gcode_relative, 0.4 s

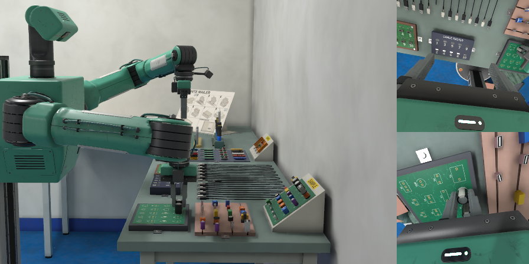R 469 -13 41, 0 0 -100, 100 -8 0, 21. L 482 281 291, 0 0 -100, 0 -100 0, 110. Camera 486 -1586 503, 3 99 -15, 100 -2 1

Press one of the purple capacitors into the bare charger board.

T1 G91 G1 X0.1 Y0.0 Z4.5 A0.2 B-0.1 C0.1 S30.1
T2 G91 G1 X0.5 Y0.2 Z-0.2
